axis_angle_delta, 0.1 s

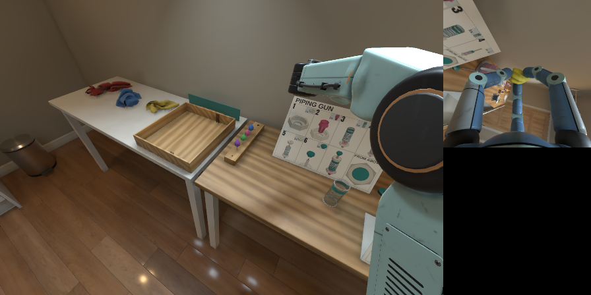R 533 -295 1204, 16 -96 -24, -38 -28 88, 23, tips 0 -18 146, 18 10 146, -17 10 146. Base. Head -6 42. Camera 61 203 1446, 73 -7 -67, -10 -100 0

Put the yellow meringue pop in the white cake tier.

position: 0.0 -0.1 0.0; gripper: 0.8; thumb: 0.0 0.4 -0.2; index: -1.3 -0.6 -0.6; middle: 1.0 -0.2 -0.4
base: 1.8 -2.2 -6.7
